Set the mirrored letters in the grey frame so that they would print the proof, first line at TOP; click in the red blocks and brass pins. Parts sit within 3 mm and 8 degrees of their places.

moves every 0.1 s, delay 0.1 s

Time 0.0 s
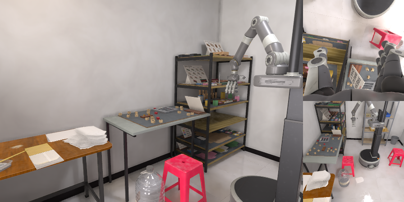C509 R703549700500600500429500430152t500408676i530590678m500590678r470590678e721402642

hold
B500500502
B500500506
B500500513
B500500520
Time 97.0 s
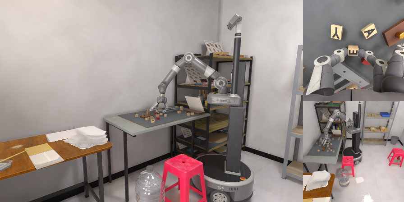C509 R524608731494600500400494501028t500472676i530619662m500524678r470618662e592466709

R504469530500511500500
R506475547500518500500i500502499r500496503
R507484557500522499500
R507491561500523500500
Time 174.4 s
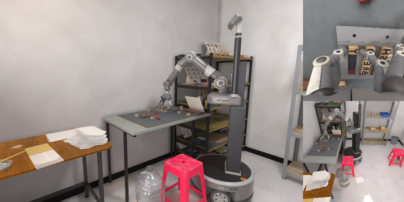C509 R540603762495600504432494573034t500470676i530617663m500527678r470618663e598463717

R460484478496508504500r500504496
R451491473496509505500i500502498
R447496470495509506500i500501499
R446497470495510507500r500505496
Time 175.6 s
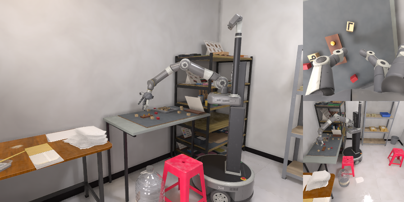C509 R473596725466594495471494595034t500470676i530624657m500528678r470624658e578487700

R467508482498506506500
R479509489499504505500
R490507496
R496504500500501502500
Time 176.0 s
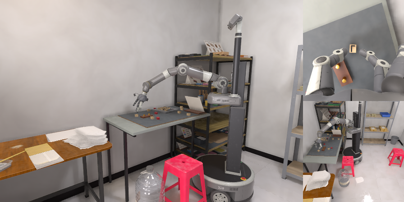C509 R460599718460592496479495598034t500470676i530624657m500528678r470624658e575495697

hold
hold
hold
R501507501
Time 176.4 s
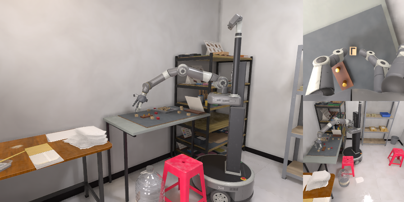C509 R459600718459591496480495598034t500470676i530624657m500528678r470624658e575496697

R501514501
R500517501
R500515500
R500512500
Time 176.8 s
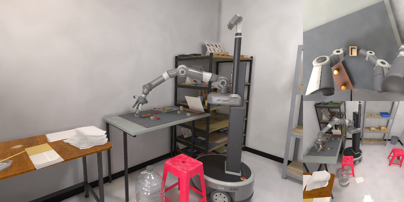C509 R459606718459591496480495598034t500470676i530624657m500528678r470624658e574499698

R500508500
R500503500
hold
hold
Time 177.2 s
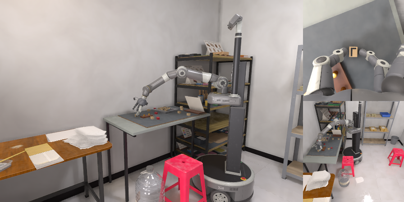C509 R459609718459591496480495598034t500470676i530624657m500528678r470624658e573501698

Rt500505500m500495500
hold
Rt500505500
Rt500505500m500495500
Rt500501500m500498500r500500499
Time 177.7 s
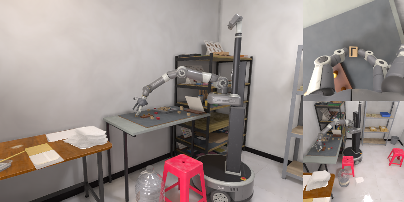C509 R459609718459591496480495598026t500474676i530624657m500523678r470624658e573501698

Rt500503499i500495504m500495498r500498502
R500498500i500493506r500496504
R500495500t500504499i500493506m500495499r500496503
R505485501501495500500i500493505r500496503
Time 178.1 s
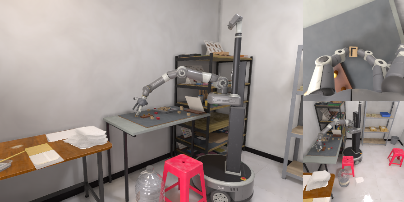C509 R459608718459591496480495598022t500476676i530621660m500521677r470621661e573501698

R513474504501488500500i500492506r500496503
R522471508500480499500i500493505r500495504
R531479512499471499500t500503499
R537487513499464499500
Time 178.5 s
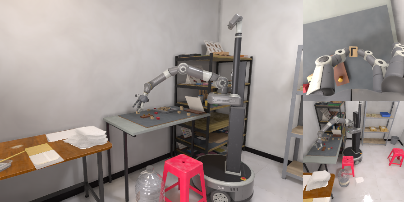C509 R465599719460591490463493593022t500476676i530612667m500522678r470615665e577491703

R540492514500461499500
R541496513499461499500i500499501r500501499
R541501513499460499500
R541505514499460499500
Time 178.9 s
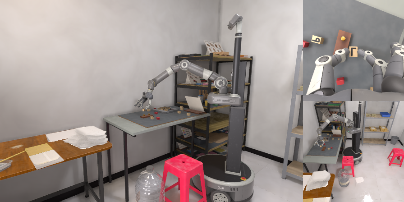C509 R484595725474591469415493552022t500476676i530610668m500522678r470613667e586484724

R541509513499460499500r500498501
R539514512499462499500
R533520511500468498500m500495498r500497502
R524522508500476498500r500497502
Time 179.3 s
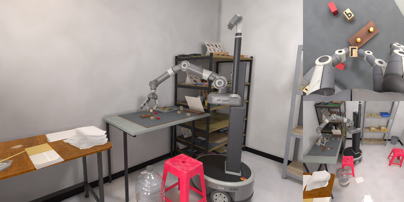C509 R500598729493591460400493502022t500476676i530609669m500522678r470612667e588487732

R512518503500488499500
R504512501
R501508500500499499500
R500507500
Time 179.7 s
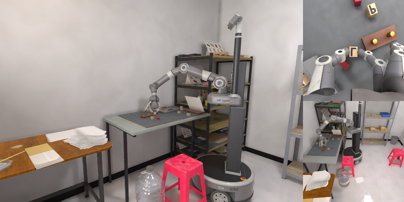C509 R507606731503591459402494480022t500476676i530609669m500521678r470609669e587493734

R500506500500500500500
R500503500
hold
hold
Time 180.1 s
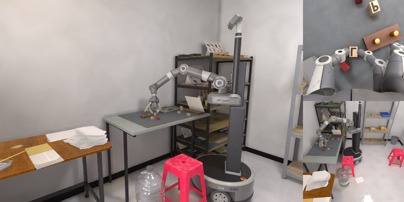C509 R507608731503591459402494479022t500476676i530609669m500521678r470609669e586495735

hold
Rt500502499m500496499
Rt500501500m500498500
Rt500499500m500501500
Rt500498500m500502500
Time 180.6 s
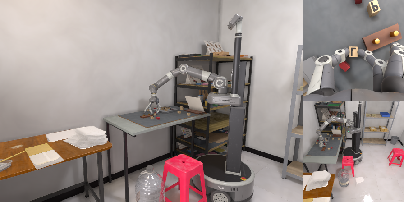C509 R507609731503591459402494480023t500476676i530609669m500522678r470609669e586495735

Rt500497500m500503500
Rt500496500m500504500
Ri500504497r500504497
Ri500510493r500510493
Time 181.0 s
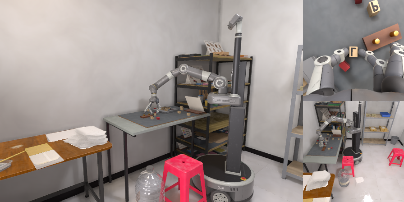C509 R507609731503591459402494480029t500473676i530609669m500525678r470609669e586495735

Rt500498500i500512491r500512491
R500497500t500499500i500510492m500501500r500510492
R500492500500501500500i500505495r500506495
R501482500502509500500i500504496r500504497e506477492
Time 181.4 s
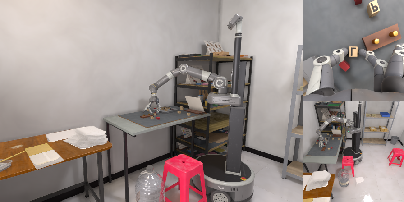C509 R507608731503591459402494480033t500471676i530621661m500527678r470621660e586494735

R502474499505519501500i500505496e513459486
R502475498508529500500i500503497r500501499
R503484498510537499500i500505496
R502492497511540498500i500502498
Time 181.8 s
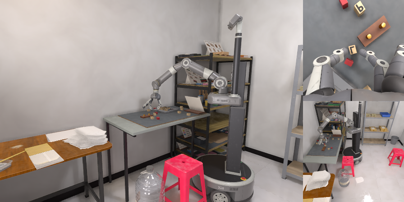C509 R507598731490595469401495514033t500471676i530623659m500527678r470624658e591480729

R501496497511540496500
R500499497510539494500
R499501497509539493500
R499502498508538493500
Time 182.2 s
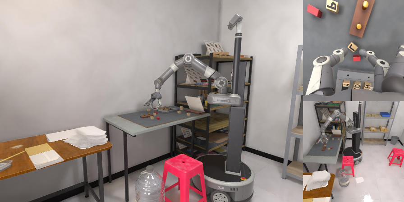C509 R507597730485599492427495568033t500471676i530625657m500527678r470624657e591468711

R498504498506535492500
R498506499504529492500
R498506499503521494500
R500505499502513497500
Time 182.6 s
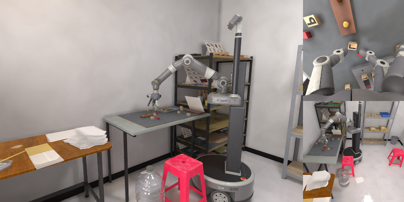C509 R507599730495600504468494595033t500471676i530625657m500527678r470624657e586473694

R500504499501506498500
R500502500501502499500
R500501500
hold
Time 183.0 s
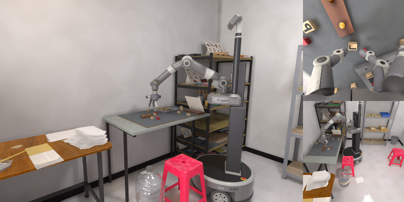C509 R507600730498600507477493597033t500471676i530625657m500527678r470624657e583477691

hold
R500501500
R500507500t500496500m500503500
R500513500
R500516500499500500500m500503500
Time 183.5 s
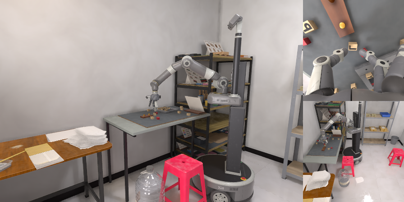C509 R507601730498600507476493597034t500470676i530625657m500528678r470624657e583478691

R500516500
R500512500
R500507500
R500503501
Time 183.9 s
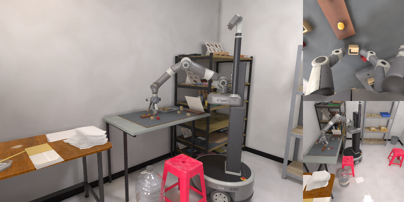C509 R507608730499600506476494597040t500467676i530625657m500531678r470624657e581481692

R501501501
hold
R500500500
Rt500504500m500495500
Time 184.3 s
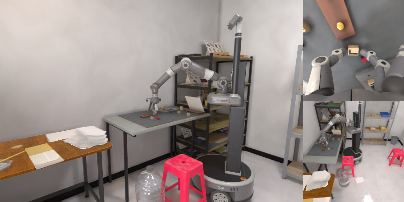C509 R507609730498600506476494597041t500467676i530625657m500531678r470624657e581482692

Rt500505500m500494500
Rt500505500
Rt500505500m500495500
Rt500502499m500497499
